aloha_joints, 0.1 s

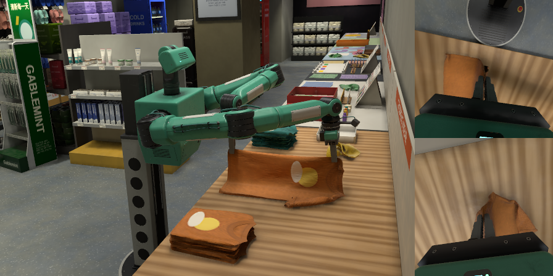R joints 101 13 -97 58 -84 86 -135, 766 -75 138, 13 0 -99, 0 -100 0, 5. L joints 110 8 -93 119 -72 81 -71, 349 -64 138, 0 1 -100, 0 100 1, 5. Torso joints 503. Base. Camera 844 -1680 727, -34 89 -30, 94 34 -5
[1.927, 0.140, -1.615, 2.073, -1.253, 1.422, -1.243, 0.04, 1.761, 0.225, -1.701, 1.013, -1.462, 1.503, -2.356, 0.04, 0.503, 0.000, 0.000, 0.000]

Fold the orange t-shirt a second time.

[1.947, 0.094, -1.580, 2.012, -1.217, 1.448, -1.250, 0.06, 1.786, 0.260, -1.692, 1.025, -1.453, 1.531, -2.380, 0.06, 0.503, 0.000, 0.000, 0.000]
